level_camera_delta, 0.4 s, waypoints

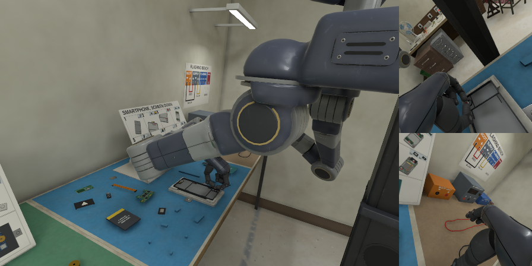R 216 314 1031, -15 94 30, -29 -33 90, 96, tips 15 -12 123, 21 106 124, 4 106 125, -13 107 122, -28 104 102. L 96 414 701, 0 100 0, -89 0 45, 0, tips 17 -35 107, 19 -55 108, 6 -43 68, -10 -42 60, -22 -40 55. Base. Camera 434, 2 28 96, 100 -8 0

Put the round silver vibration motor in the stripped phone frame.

R500500500500500500500t500500500 L501504496500500500500t500497499i501503498m500500501r500501501l500500500 B500500500
